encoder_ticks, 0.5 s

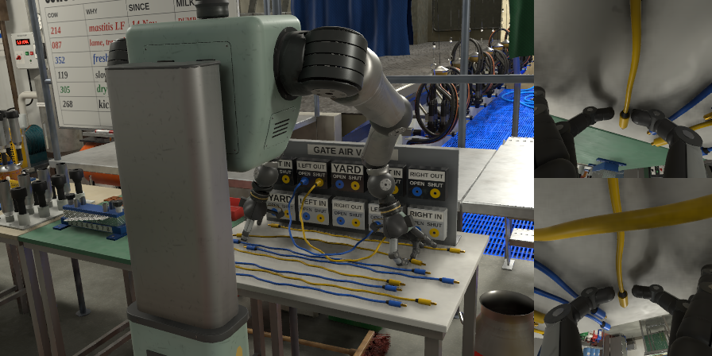R joints 68 5 -118 38 -70 -8 147, 581 -234 3, -3 -37 -93, 96 -26 7, 21, tips 0 -20 128, 23 103 129, 0 19 130, -23 99 132. L joints 69 15 -117 44 -68 -9 147, 575 310 2, -5 37 -93, -94 -33 -8, 21, tips 0 20 127, 23 -102 129, 0 -19 130, -23 -103 129. Torso joints 861. Base. Camera -842 -633 668, 83 49 -27, 50 -87 -6
2822,2105,711,2483,1253,1957,3721,21,0,-20,128,23,103,129,0,19,130,-23,99,132,2830,2214,722,2545,1274,1943,3721,21,0,20,127,23,-102,129,0,-19,130,-23,-103,129,861,0,0,2048

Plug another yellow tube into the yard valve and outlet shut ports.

2818,2100,708,2471,1258,1960,3715,11,0,-16,129,23,102,129,0,13,130,-23,102,129,2825,2207,720,2531,1279,1946,3716,13,0,16,129,23,-103,129,0,-14,131,-23,-103,129,860,0,0,2048
